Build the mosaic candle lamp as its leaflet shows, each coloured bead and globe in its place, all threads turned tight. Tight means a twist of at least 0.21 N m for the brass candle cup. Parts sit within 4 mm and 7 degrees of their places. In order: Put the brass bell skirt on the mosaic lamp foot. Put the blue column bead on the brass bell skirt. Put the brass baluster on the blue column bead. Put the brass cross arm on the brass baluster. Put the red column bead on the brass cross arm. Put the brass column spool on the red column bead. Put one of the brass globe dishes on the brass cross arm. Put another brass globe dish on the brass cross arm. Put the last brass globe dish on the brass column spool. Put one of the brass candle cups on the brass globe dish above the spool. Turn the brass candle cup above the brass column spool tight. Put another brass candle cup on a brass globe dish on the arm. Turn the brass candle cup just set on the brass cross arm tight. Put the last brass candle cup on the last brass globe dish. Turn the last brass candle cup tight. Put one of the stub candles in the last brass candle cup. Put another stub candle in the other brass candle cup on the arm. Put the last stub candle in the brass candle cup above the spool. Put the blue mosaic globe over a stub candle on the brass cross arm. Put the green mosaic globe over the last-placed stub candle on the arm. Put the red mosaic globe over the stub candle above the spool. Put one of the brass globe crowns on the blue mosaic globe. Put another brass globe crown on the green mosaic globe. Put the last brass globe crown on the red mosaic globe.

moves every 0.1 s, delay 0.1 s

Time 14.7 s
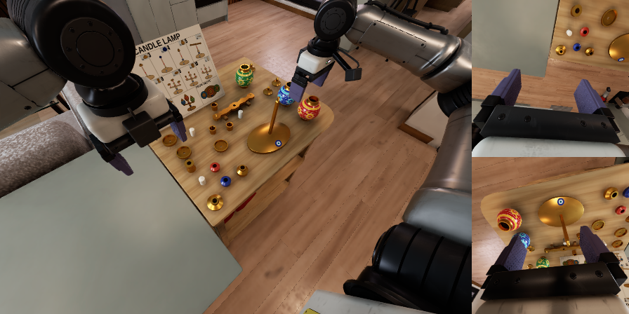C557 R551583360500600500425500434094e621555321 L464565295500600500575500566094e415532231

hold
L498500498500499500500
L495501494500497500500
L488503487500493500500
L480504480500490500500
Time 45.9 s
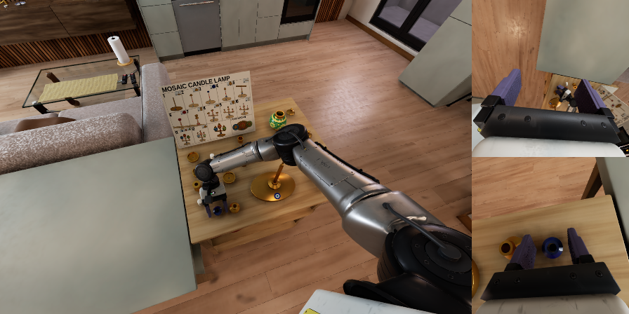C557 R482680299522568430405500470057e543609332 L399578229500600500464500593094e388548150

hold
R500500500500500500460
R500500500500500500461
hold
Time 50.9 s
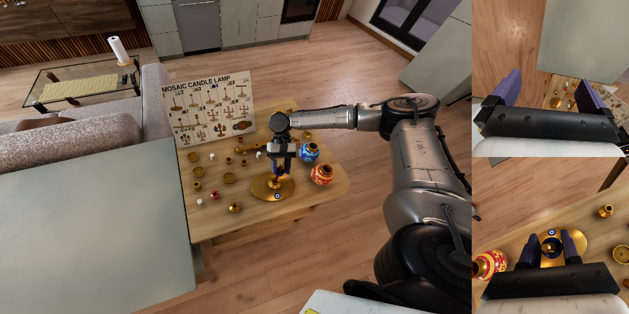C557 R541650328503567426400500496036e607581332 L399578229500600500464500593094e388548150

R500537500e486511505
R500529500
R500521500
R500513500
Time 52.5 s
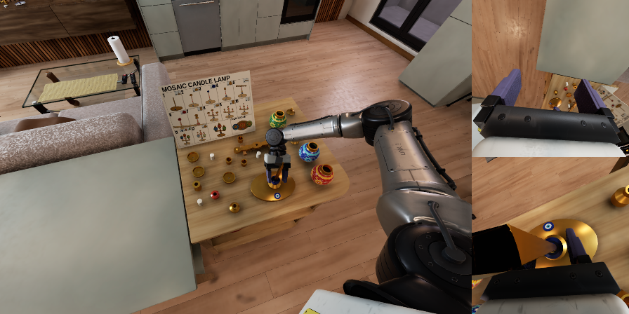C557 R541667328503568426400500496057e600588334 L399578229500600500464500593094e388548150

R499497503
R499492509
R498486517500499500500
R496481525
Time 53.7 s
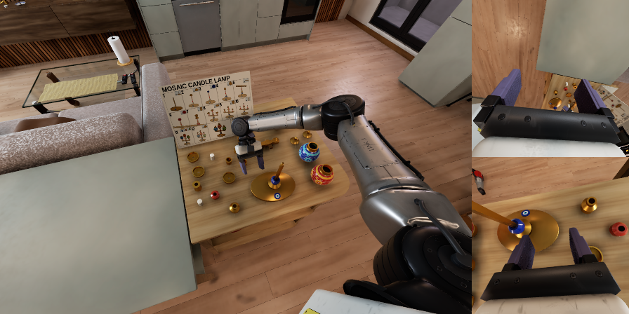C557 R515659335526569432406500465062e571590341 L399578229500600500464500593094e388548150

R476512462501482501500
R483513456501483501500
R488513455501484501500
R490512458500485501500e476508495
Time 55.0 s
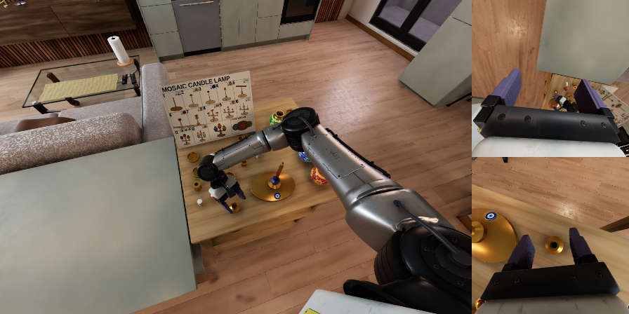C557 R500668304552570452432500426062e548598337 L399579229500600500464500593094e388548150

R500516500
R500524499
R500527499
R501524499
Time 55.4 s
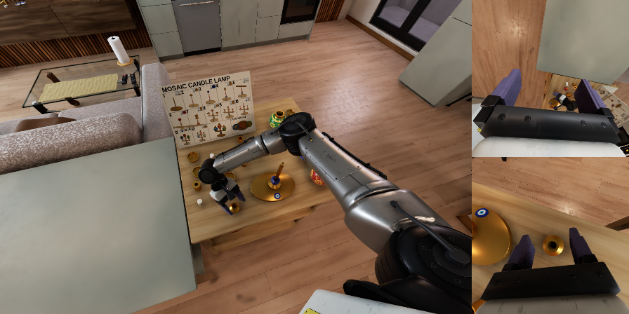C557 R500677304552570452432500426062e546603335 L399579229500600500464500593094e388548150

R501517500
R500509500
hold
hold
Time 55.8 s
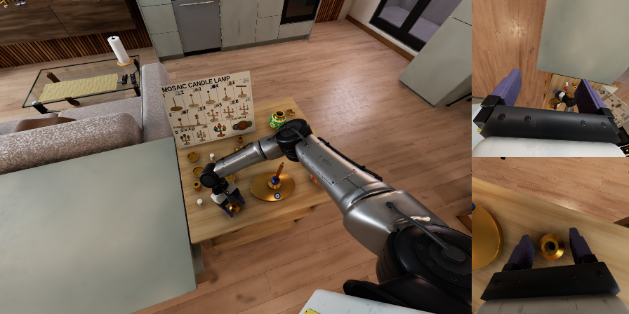C557 R500682304552570452432500426062e545606334 L399579229500600500464500593094e388548150

R500500501500500500460
R500500501500500500460
R500500500500500500460
hold
R500500500500500500460
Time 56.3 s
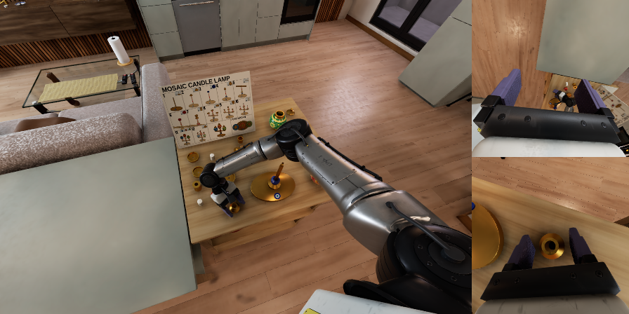C557 R500682304552570452432500426053e545606334 L399579229500600500464500593094e388548150

R500500500500500500460
R500500500500500500460
hold
hold
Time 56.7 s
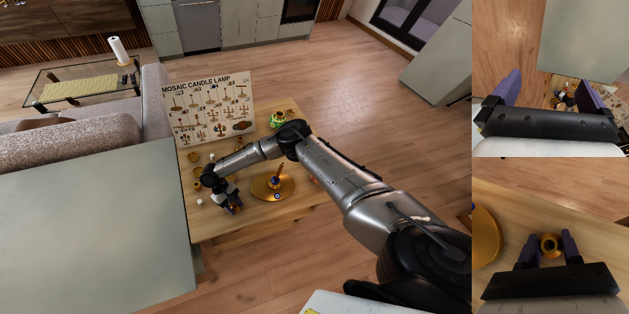C557 R500682304552570452432500426039e545606334 L399579229500600500464500593094e388548150

hold
R500492500
R501482500e505488506
R503469504500502500500e511480510
R507459507500505500500e520474513
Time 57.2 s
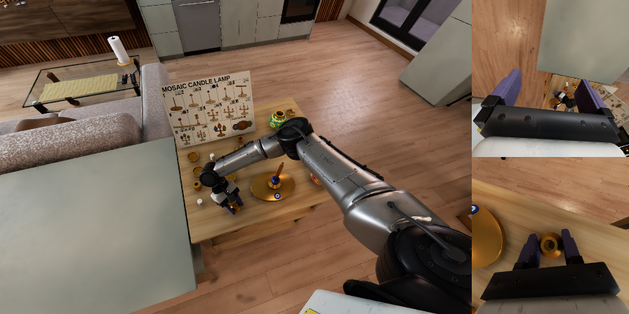C557 R501677304552571452432500426039e547601336 L399579229500600500464500593094e388548150

R514455512500509500500
R521457517500513500500
R526459520499515500500
R527460521499516499500
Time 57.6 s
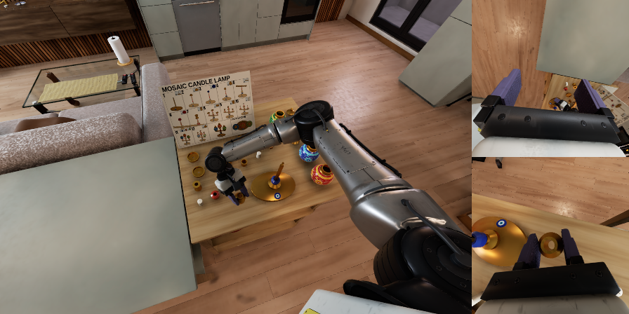C557 R506661308545571446424500436039e559593340 L399578229500600500464500593094e388548150

R526459522500517499500
R526460522500517500500
R527461522500516500500
R529462523499516500500
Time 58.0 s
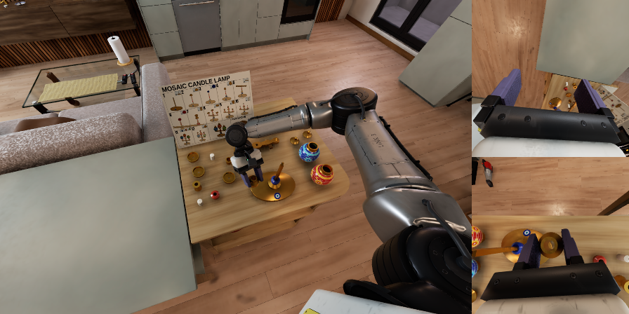C557 R519641319529571436409500459039e585581340 L399578229500600500464500593094e388548150

R531467526499517500500e543479489
R533474528500517500500e542483486
R533482528500516499500
R530490525500514499500
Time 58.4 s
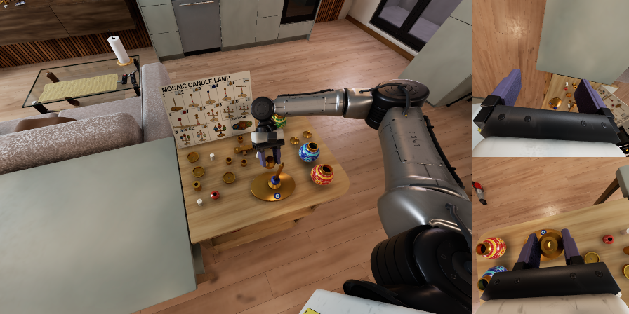C557 R532628330512571431401500483039e603574335 L399578229500600500464500593094e388548150

R522496518500509500500
R514499512500505500500
R506500506
R501500502500501500500
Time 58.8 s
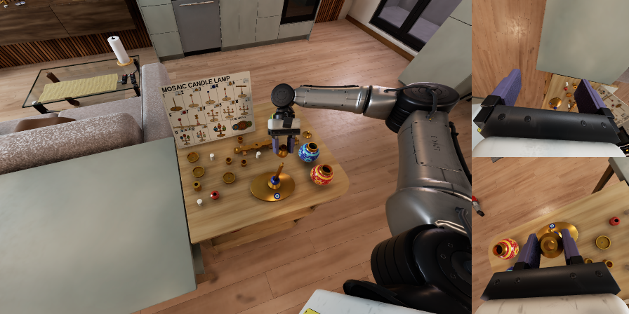C557 R541627337503571429400500496039e609574332 L399579229500600500464500593094e388548150

hold
hold
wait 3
R500501492
R500502484
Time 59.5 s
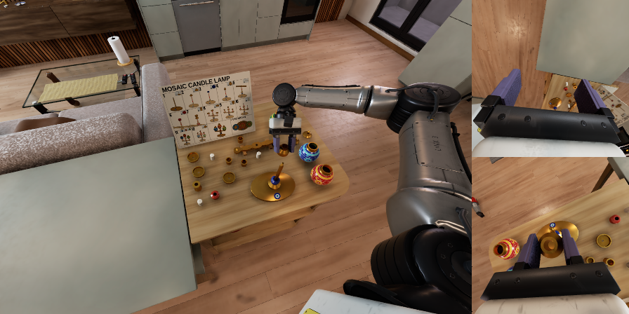C557 R541627338503571429400500496039e609574332 L399579229500600500464500593094e388548150

R501506480499500500500
R501509481
R501512488
R500513496
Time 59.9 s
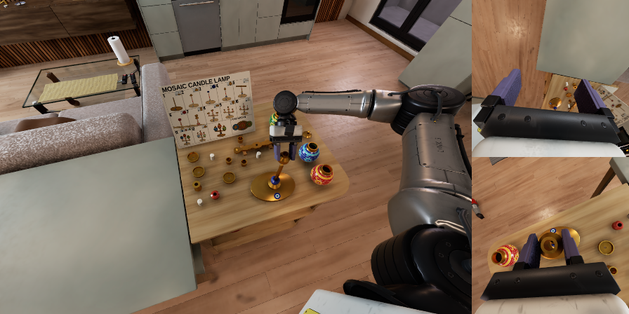C557 R541630329503570429400500496039e612575330 L399579229500600500464500593094e388548150

R500511501
R500510501
R500515500
R500522500
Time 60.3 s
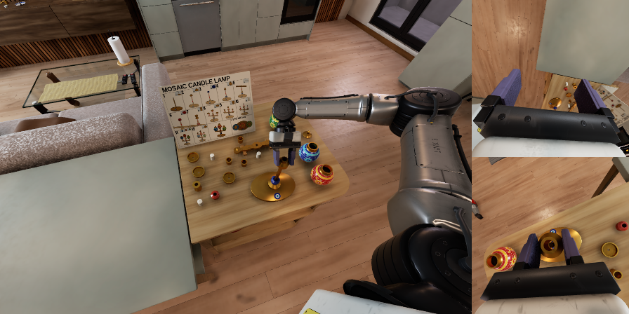C557 R541635329503570429400500496039e610576331 L399579229500600500464500593094e388548150

R500530500
R500536500
R500539500e487509506
R500538500
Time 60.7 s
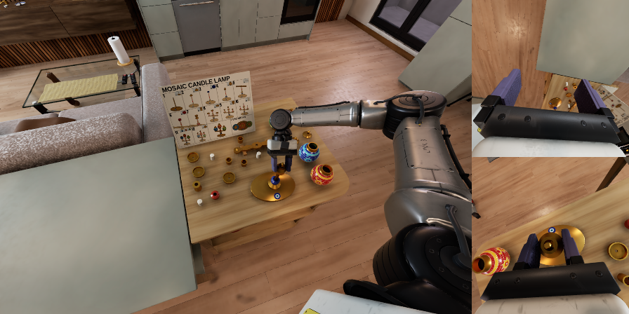C557 R541647329503570429400500496039e608580332 L399579229500600500464500593094e388548150

R500530501
R500523500
R500514500
R500508501
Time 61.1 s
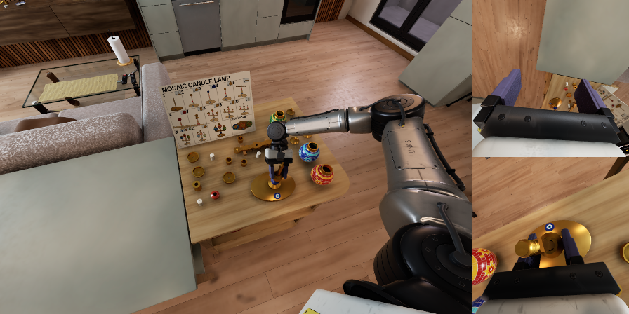C557 R541660329503570429400500496039e603584334 L399578229500600500464500593094e388548150

hold
R500501500
hold
hold
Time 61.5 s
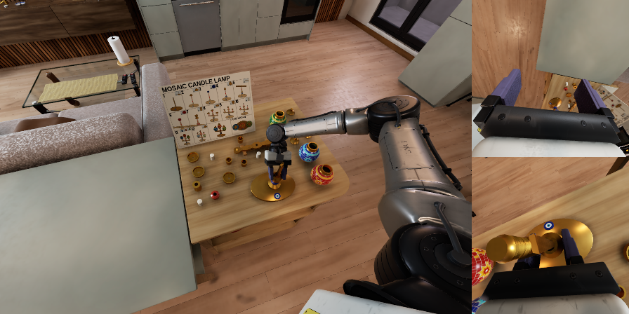C557 R541662329503570429400500496039e602585334 L399578229500600500464500593094e388548150

hold
R500501500500500500523
hold
hold
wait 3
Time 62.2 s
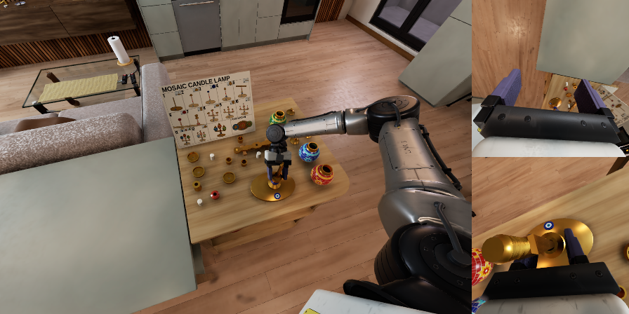C557 R541663329503570429400500496056e602585334 L399578229500600500464500593094e388548150

hold
hold
R500497503
R500492509
R499486518500501500500
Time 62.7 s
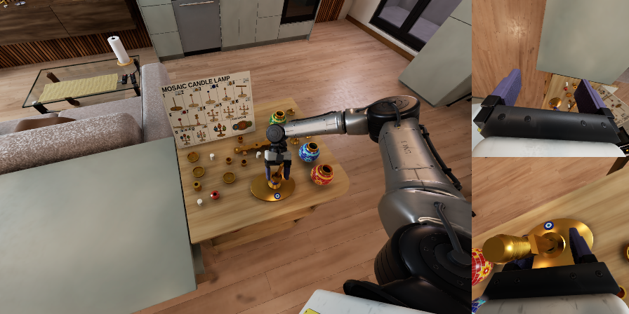C557 R541662329503570429400500496062e602584334 L399578229500600500464500593094e388548150

R498482527500502500500
R497484531500506500490
R494492529500512500500
R492501525500516500500
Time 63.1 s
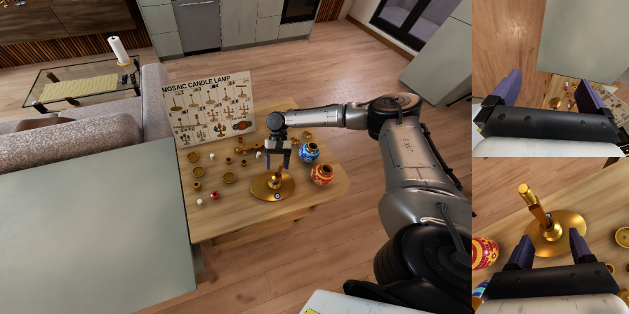C557 R540655341498570429400500503062e600583335 L399578229500600500464500593094e388548150

R491505522500518500500
R490506521500519500500
R491507521500519500500
R491507521501519500500
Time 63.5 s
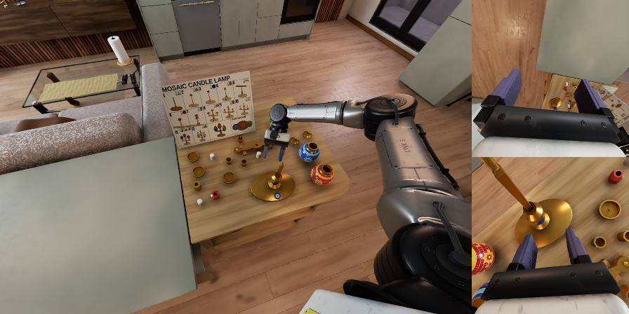C557 R536657351479570432404500529052e599585335 L399578229500600500464500593094e388548150

R491507522501519500500
R491507522500519500500e496502501
R492507522500519500500
R492506522501519500500
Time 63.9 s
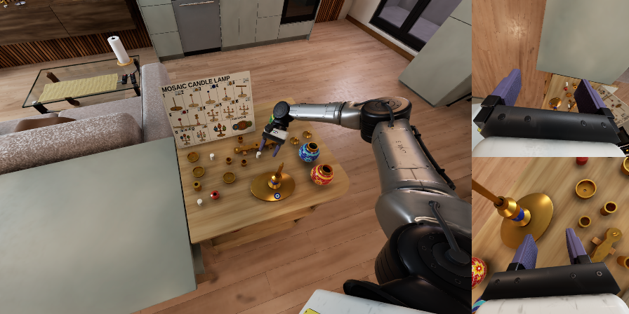C557 R532660360461570440416500555052e597587336 L399578229500600500464500593094e388548150

R492507522501519500500
R492507522500519500500
R492507523500519500500
R492507523500519500500
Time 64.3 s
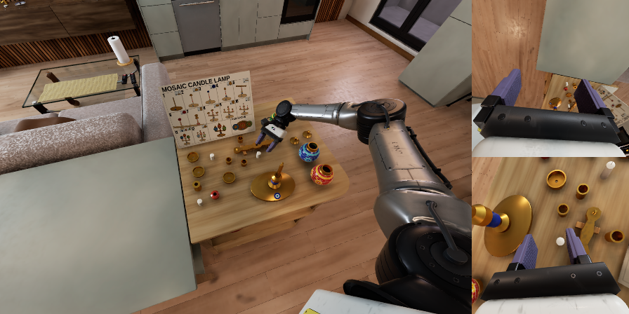C557 R529663370446570453435500576052e596589336 L399578229500600500464500593094e388548150

R492506523500518500500
R492506522501518500500
R493506522501518500500
R494506518500515500500e499509497
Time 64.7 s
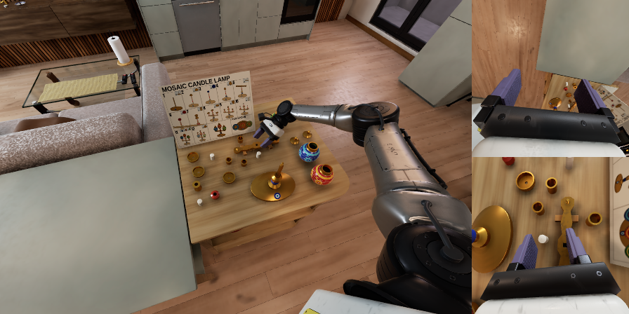C557 R525666380436570470458500591052e594591336 L399578229500600500464500593094e388548150

R496504512500511500500e501509497
R498502507500506500500e501505498
hold
R500500501
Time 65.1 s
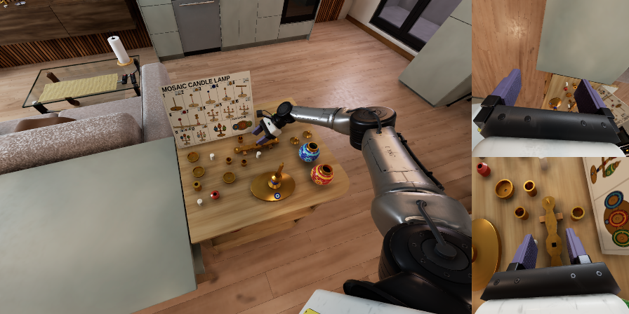C557 R524667384432570479470501596052e594594335 L399578229500600500464500593094e388548150

hold
hold
hold
R499508499
R499516499
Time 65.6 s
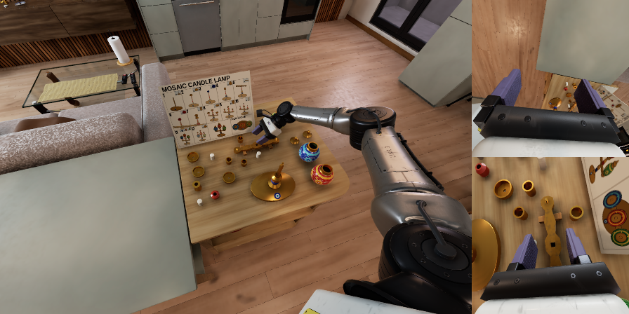C557 R524668384432570479470500596052e593595335 L399578229500600500464500593094e388548150

R498524498e491519496
R499527498e490524494
R500525498e490521495
R500517499e492514497
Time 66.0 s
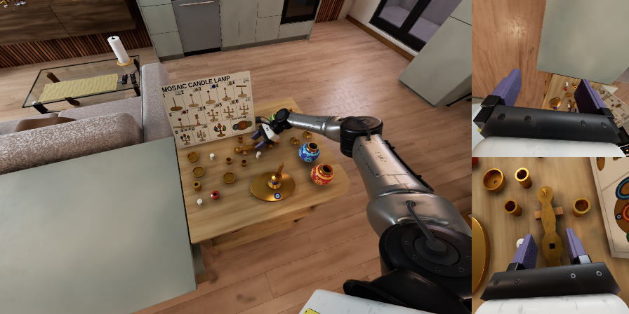C557 R523679383432570478470501595052e589603333 L399578229500600500464500593094e388548150

R500509501
R500503501
hold
R500499500501500500460
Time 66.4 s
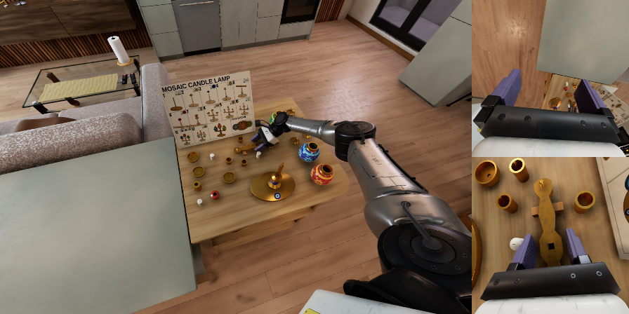C557 R523681384432570479470500595052e588605333 L399578229500600500464500593094e388548150

R500500500501500500460
R500500500500500500460
hold
R500500500500500500460
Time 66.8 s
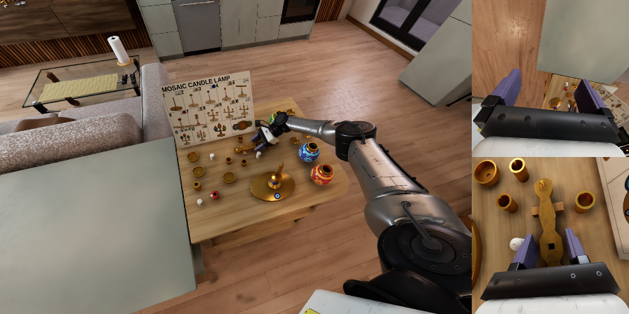C557 R523681384432570479470500595040e588605333 L399578229500600500464500593094e388548150

R500500500500500500460
hold
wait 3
R500493500
R500484499
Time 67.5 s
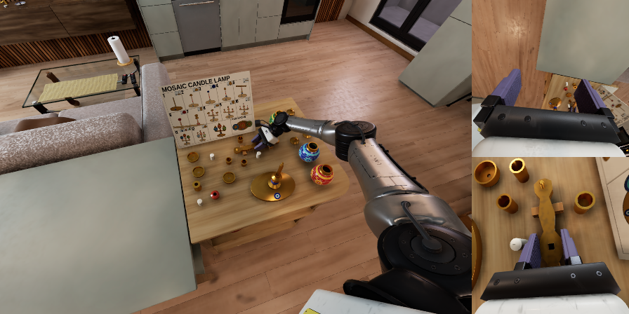C557 R523681384432571479470500595036e589605333 L399578229500600500464500593094e388548150

R502470497
R505460494
R509456486500501500500
R512458478
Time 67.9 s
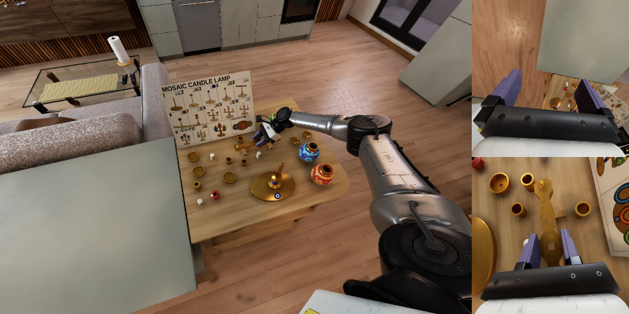C557 R524668381433571480471500596036e600595332 L399578229500600500464500593094e388548150

R515460472500502500500
R515460470
R516460469499502501500
R516461469
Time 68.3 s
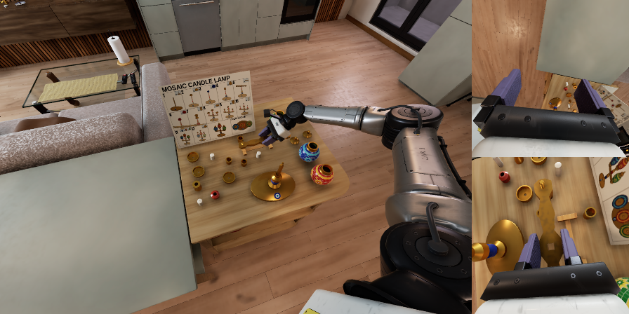C557 R530651369432571482473500596036e617582326 L399578229500600500464500593094e388548150

R516461469499501501500
R516461469500502500500
R517463467500502500500
R518466465500502500500
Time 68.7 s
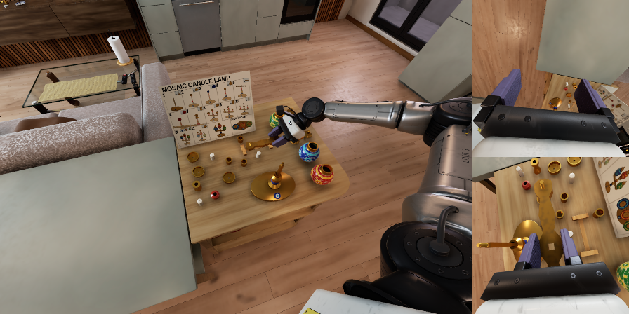C557 R537635356432571484477500597036e631570316 L399578229500600500464500593094e388548150

R519475462
R521484458499502501500e526478466
R521495457499502501500
R520502460500502500500
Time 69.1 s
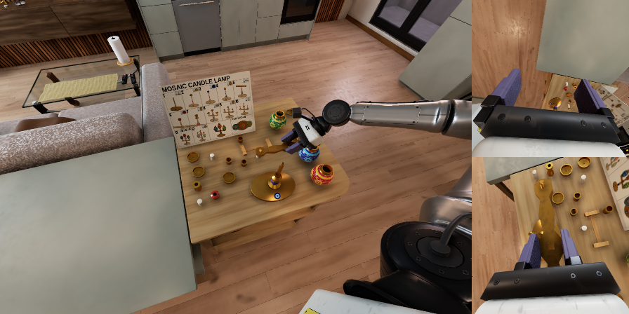C557 R546626339431571486480500598036e641560302 L399578229500600500464500593094e388548150

R515506471
R510505482
R505503492
hold
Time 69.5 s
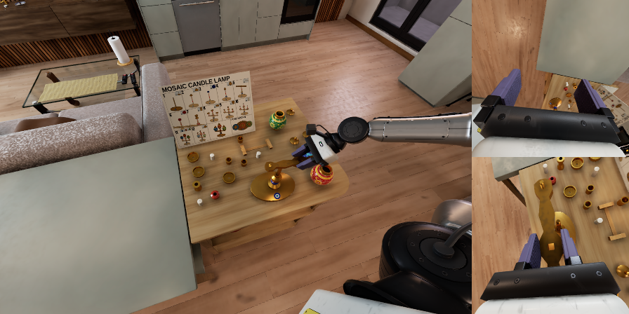C557 R552629327431571486481500598036e644556296 L399579229500600500464500593094e388548150

hold
hold
R500499501
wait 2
R493500502
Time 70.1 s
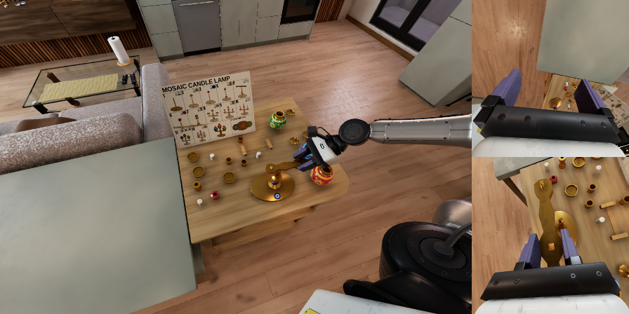C557 R552629327431571486481500598036e644556296 L399579229500600500464500593094e388548150

R485500504
R477501507
R473502508
R476506506
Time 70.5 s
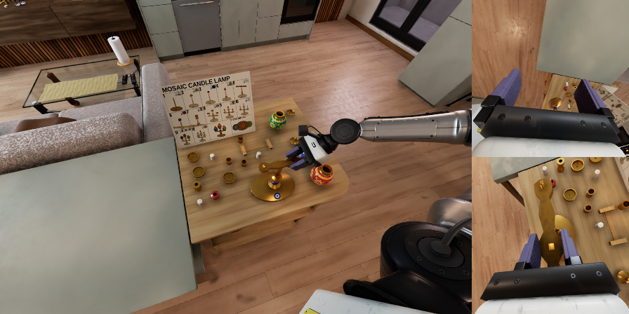C557 R545630329431571486481500598036e642559301 L399579229500600500464500593094e388548150

R483509505
R492511503
R498511501
R501510500
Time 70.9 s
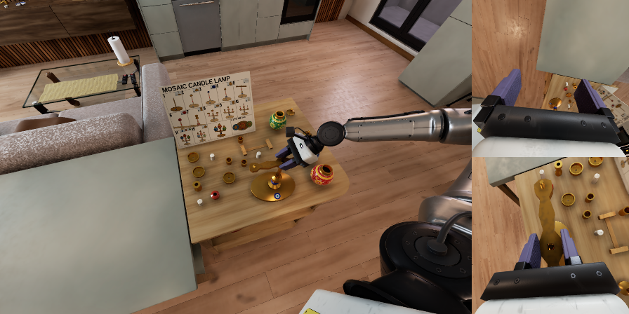C557 R538635331431571486481500598036e637564309 L399579229500600500464500593094e388548150

R501509500
R500513500
R500520500
R500528501
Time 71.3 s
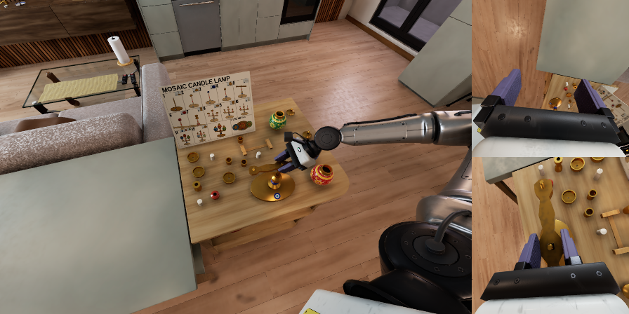C557 R538642331431571486481500598036e635566311 L399579229500600500464500593094e388548150

R500532501
R500527501
R500519501
R500511501
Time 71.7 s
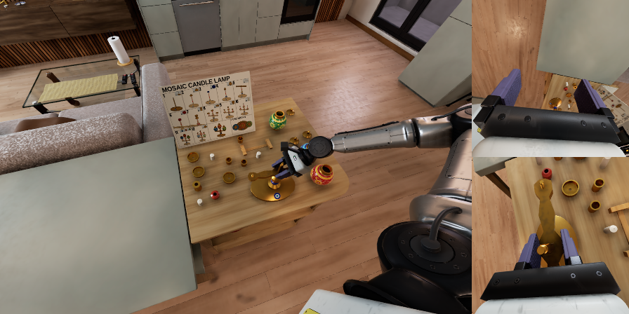C557 R538654331431571486481500598036e631571315 L399579229500600500464500593094e388548150

R500507501
hold
R500500501
hold
